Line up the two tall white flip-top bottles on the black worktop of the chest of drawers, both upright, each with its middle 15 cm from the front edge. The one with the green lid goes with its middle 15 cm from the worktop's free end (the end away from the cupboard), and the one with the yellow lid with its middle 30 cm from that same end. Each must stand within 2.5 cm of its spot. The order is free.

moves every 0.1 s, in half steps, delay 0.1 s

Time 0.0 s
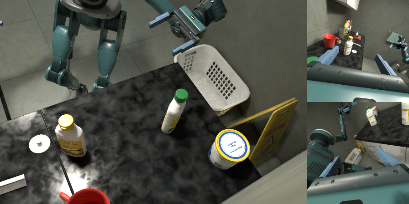C556 R400657436595531494482536409110e330690492 L524641399419515443442492581110e557692476

hold
L492502491503498499500
L478504478506492496500
L458506463511486491500
L443508449517482487500
L433510437520480484500
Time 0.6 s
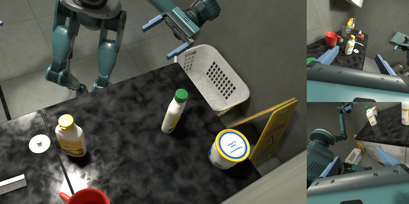C556 R400656436595531494482536409110e330690492 L516642392425524438435489575110e561686474

L426512431523476482500
L428512431520476484500
L434510440518478485500
L441508444517480487500
L446508448517480487500
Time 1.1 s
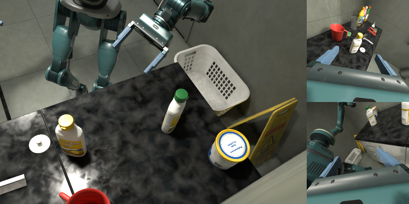C556 R400656436595531494482536409110e330690492 L498646376443546432420488559110e570654467

L450508449517480487500e477314469
L446510448517480487500e447338450
L432516439520478486500e417352432
L426518433522476484500
L421522433522476484500e376398412
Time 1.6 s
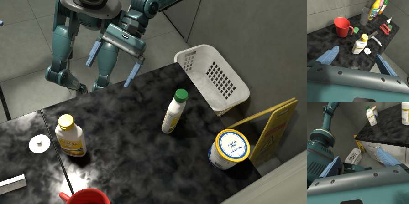C556 R400657436595531494482536409110e330690492 L482649361464565433409491540110e553611453

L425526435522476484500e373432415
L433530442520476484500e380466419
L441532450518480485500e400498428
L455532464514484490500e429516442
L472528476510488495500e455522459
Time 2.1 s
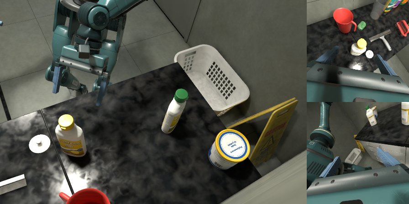C556 R400657436595531494482536409110e330690492 L466657348486579440402499522110e526604434

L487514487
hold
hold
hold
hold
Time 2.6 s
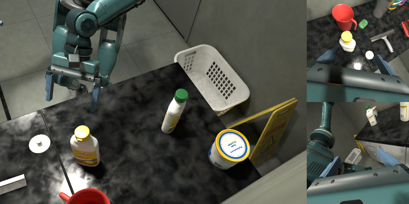C556 R400656436595531494482536409110e330690492 L464659346488580441402499519110e523606432

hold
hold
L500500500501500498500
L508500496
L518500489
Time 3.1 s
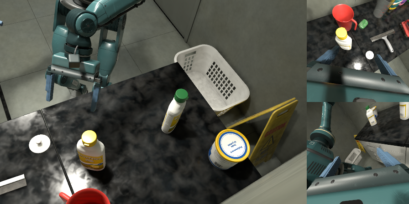C556 R400656436595531494483536409110e330690492 L465659346489580442402500519110e523605432

L532500479
L546502469
L549506468497498501500
L541512474
L525510483
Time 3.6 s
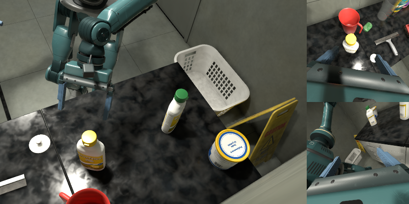C556 R400656436595531494482536409110e330690492 L475660339489580441402500518110e526609431

L511506491
hold
hold
hold
L503516492
L506534483501498498500
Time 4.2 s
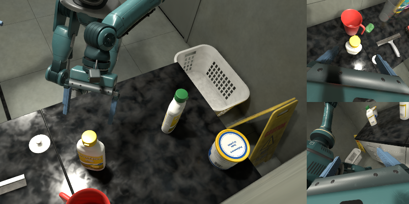C556 R400656436595531494482536409110e330690492 L476661338489580441402500518110e527610431

L511556472
L512568466500498500500e489538475
L510578465e488544473
L507580467500498500500e484544473
L503570473
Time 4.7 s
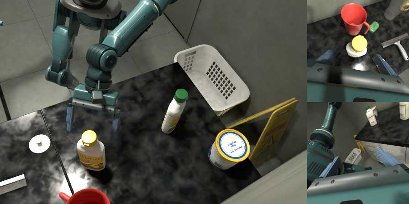C556 R400656436595531494482536409110e330690492 L479680329490580441401500517110e523619424

L499558478
L499542485
L499528491e485508493
L499514496
hold
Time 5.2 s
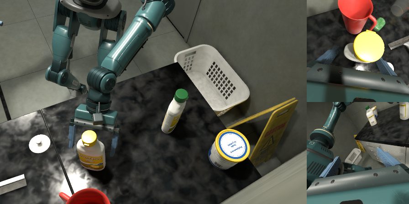C556 R400657436595531494482536409110e330690492 L478690326490580441401500516110e519624421

hold
hold
L500500500500500500460
L500500500500500500460
L500500500500500500460
L500500500500500500460
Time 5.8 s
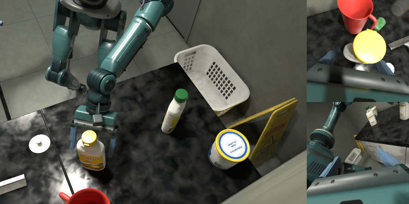C556 R400656436595531494482536409110e330690492 L478690326490580441401500516092e519624421

L500500500500500500460
L500500500500500500460
L502500501500500500490
L502500501500500500490
L502492501500498500490
L502478501
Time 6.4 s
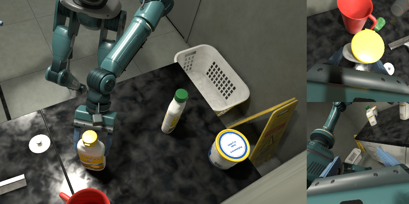C556 R400657436595531494483536409110e330690492 L478690326490580441401500516078e519624421

L503454505
L506428513
L519428536
L535454565
L550480584
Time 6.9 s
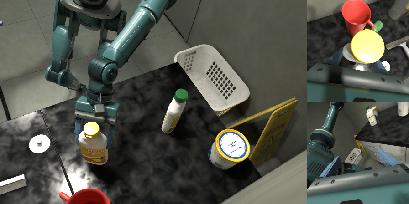C556 R400657436595531494483537409110e330690492 L482678331491580441401500516078e526615428

L555496593e590484564
L553502594
L553506594
L553504594
L553506594
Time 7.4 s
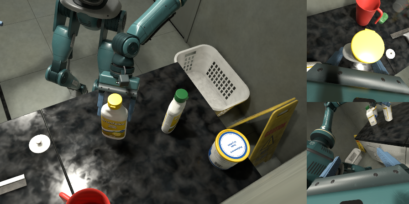C556 R400657436595531494483537409110e330690492 L498678356491580441401500515078e549614445

L550510589
L545514579
L536514563
L524512546
L513508530
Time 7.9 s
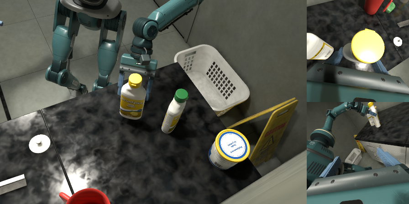C556 R400656436595531494483536409110e330690492 L508682374491580441401500515078e565630461

hold
L501498503
hold
hold
L499508502
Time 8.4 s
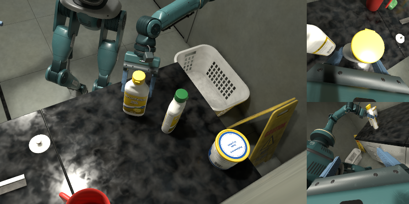C556 R400657436595531494482536409110e330690492 L510683376491580441401500516078e567633462

L499520502
L499528502
L499524502497502501500
L499518502
L499512502
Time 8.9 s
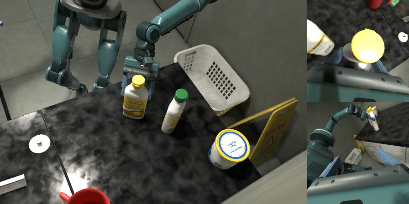C556 R400657436595531494482536409110e330690492 L510689376490580440401500516078e567635462

hold
hold
hold
hold
L500506500502500501532
hold
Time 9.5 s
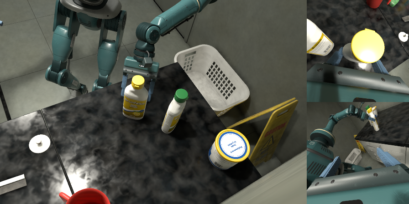C556 R400657436595531494482536409110e330690492 L509690376490580441401500516084e567635462

L501504503
L501498504
L501490509
L502482513
L504466525
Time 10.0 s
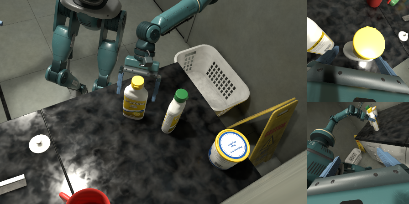C556 R400657436595531494483536409110e330690492 L510687378490580441401500516110e568638464

L506450538
L506434551e508596522
L508424558502504501500
L516420560503512499500
L524420553505518497500
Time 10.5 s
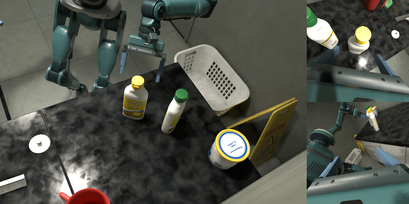C556 R400657436595531494483536409110e330690492 L512671390488580441402500520110e569659468

L548432527505520497500
L568448500505522497500
L580470474504522499500
L586488457505522497500
L587498449503522497500
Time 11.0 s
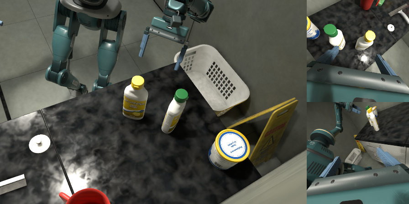C556 R400656436595531494482536409110e330690492 L529659389478582448408500539110e569662468

L583500448503520497500
L578500450503518499500
L570500456503514499500
L556500464501508498500
L542498474
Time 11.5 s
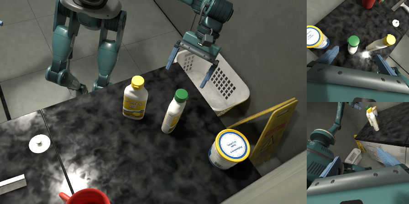C556 R400656436595531494482536409110e330690492 L548659377471584454415499552110e570651467

L524498485
hold
hold
hold
hold
L495518496500502500500
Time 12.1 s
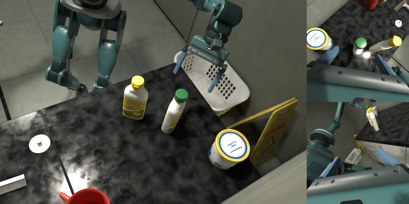C556 R400657436595531494482536409110e330690492 L551659375472584454415500552110e570648467

L491536490
L486558485
L485568482
L483580482
L484580480
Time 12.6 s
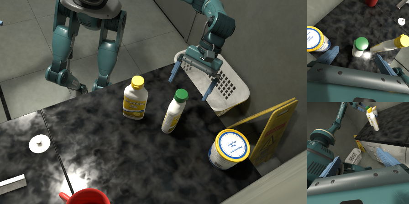C556 R400656436595531494482536409110e330690492 L548672371471584454415500553110e570653467

L487572481e501496503
L492556487e501490503
L494540492e500496500
L496526492
L499514496
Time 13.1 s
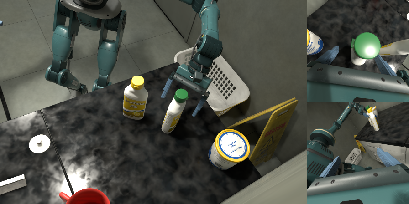C556 R400656436595531494483536409110e330690492 L545687368471584454415500553110e570652467

hold
hold
hold
L498500499500500500460
L498500499500500500460
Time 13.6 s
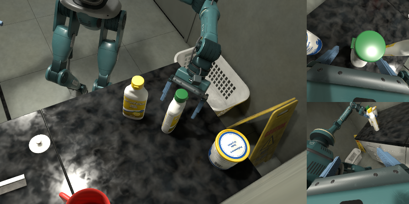C556 R400657436595531494482536409110e330690492 L545688368471584454415500553106e570652467

L500500500500500500460
L500498500500500500460
L500500500500500500460
L500500500500500500460
L500500500500502500460
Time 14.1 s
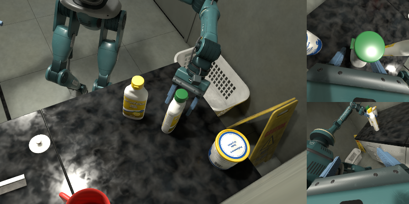C556 R400656436595531494482536409110e330690492 L545688368471584454415500553061e570652467

L500500500500500500460
L500500500500500500460
L500500500500500500460
L500498500500500500490
L500486500500500500490
L499472502500500500490
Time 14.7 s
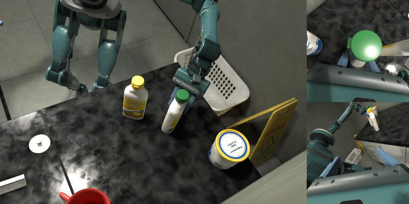C556 R400657436595531494482536409110e330690492 L545688368471584454415500553045e570652467

L499448508498496499500
L496438518498488499500
L495446534499480502500
L494466549499472502500
L495486558497466501500
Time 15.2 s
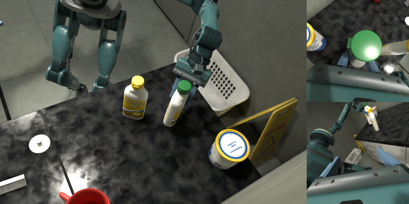C556 R400656436595531494483536409110e330690492 L544678373476585452410500544045e569660469

L495498559497466501500
L495504559499466502500
L495506559499466502500
L494508555498470499500
L495508547498474499500
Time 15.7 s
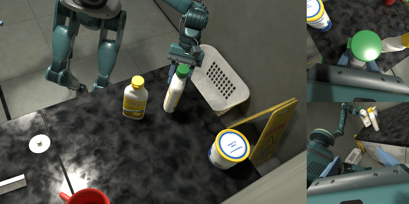C556 R400656436595531494483536409110e330690492 L543679388492584447401500516045e566677476

L495508540499482502500
L495508534499488502500
L497504522
hold
L499496502
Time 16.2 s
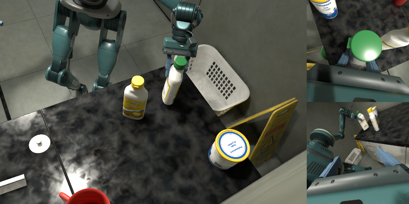C556 R400656436595531494483536409110e330690492 L543681396498584446400500504045e564682480

hold
L499498502
L499508502
L500520500
L498526499
L497524501
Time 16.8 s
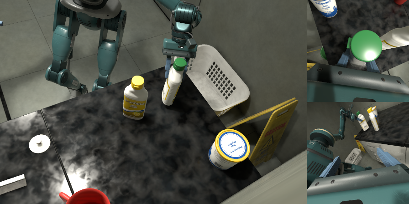C556 R400657436595531494482536409110e330690492 L543685396498584446400500504045e563684482

L499516502
L499510502
hold
hold
hold
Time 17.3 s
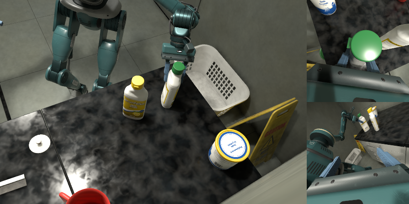C556 R400656436595531494482536409110e330690492 L542688396498584445400500504045e563686484

L500504500500500500540
L499502502500500500540
L499500502502500501540
L501496503502500501540
L501490504500500500540
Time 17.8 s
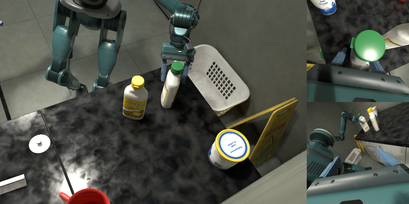C556 R400657436595531494482536409110e330690492 L542688396498584446400500504073e563686484

L501480511500500500532
L499460521
L501440530e516474495
L502424537e527452503
L502414543500500500500e533436509
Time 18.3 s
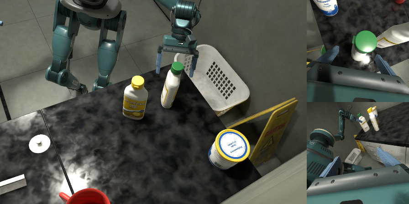C556 R400657436595531494482536409110e330690492 L543678401498584446400500504110e566681483

L502410545e529432508
L500412544e522440499
L499416540e517446493
L500426536e513452492
L501442530e509458497
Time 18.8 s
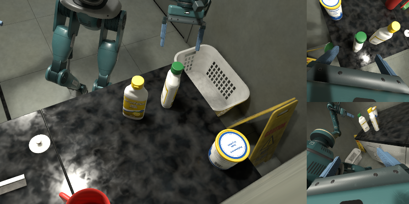C556 R400657436595531494483536409110e330690492 L543654413498584446400500504110e571666483

L501458522e504472493
L501478511
hold
hold
L500500500
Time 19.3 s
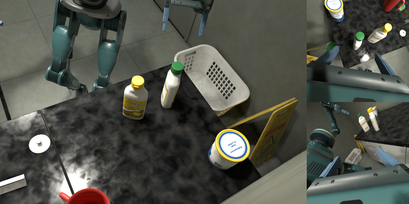C556 R400657436595531494483536409110e330690492 L543648416498584446400500504110e572662482

hold
hold
hold
hold
hold
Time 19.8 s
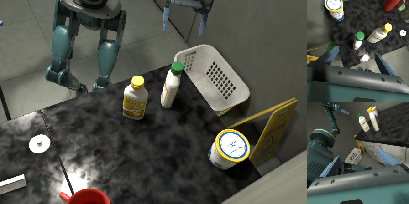C556 R400656436595531494482536409110e330690492 L543648416498584446400500504110e572662482

hold
hold
hold
hold
hold
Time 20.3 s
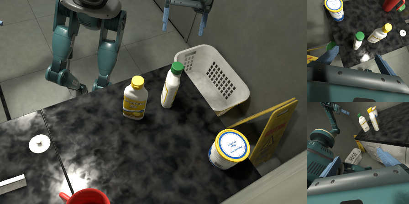C556 R400656436595531494482536409110e330690492 L543648416498584446400500504110e572662482

done
